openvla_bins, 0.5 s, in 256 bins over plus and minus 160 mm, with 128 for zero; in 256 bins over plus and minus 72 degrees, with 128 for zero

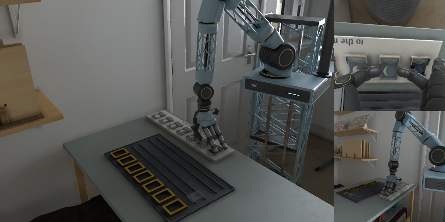R 190 156 1616, 6 92 39, 58 29 -76, 36, tips 0 -31 158, 30 117 164, 0 29 160, -30 116 164. Base. Camera 882, -3 -90 -43

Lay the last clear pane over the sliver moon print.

114 129 58 129 128 128 71 128 126 128 128 132 124 128 130 128 128 134 123 128 128 128
